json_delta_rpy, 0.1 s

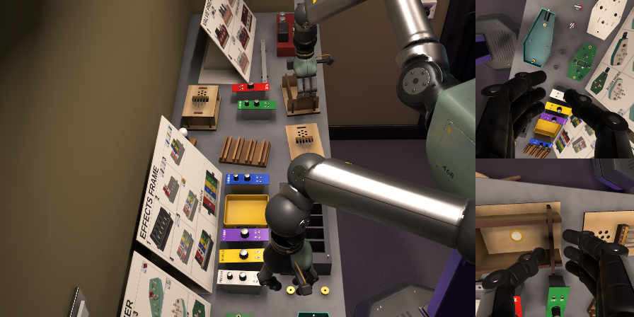R 114 -725 93, 2 9 -100, 29 95 9, 21, tips 0 -20 145, 23 19 147, 0 19 146, -23 20 146. L 563 -3 329, 0 0 -100, 98 -18 0, 22, tips 0 21 145, 23 -19 147, 0 -19 147, -23 -19 147. Base. Camera 819 468 1304, -23 -63 -74, -91 41 -6

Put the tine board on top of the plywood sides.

{"right": {"position": {"x": 2.8, "y": 4.7, "z": 3.5}, "rotation": {"roll": -0.3, "pitch": 0.0, "yaw": 3.8}, "grip": 0.34, "thumb": {"thumb_x": 0.0, "thumb_y": -3.3, "thumb_z": 0.0}, "index": {"index_x": 0.0, "index_y": 3.4, "index_z": -0.1}, "middle": {"middle_x": 0.0, "middle_y": 3.5, "middle_z": 0.0}, "ring": {"ring_x": 0.0, "ring_y": 3.7, "ring_z": 0.0}}}
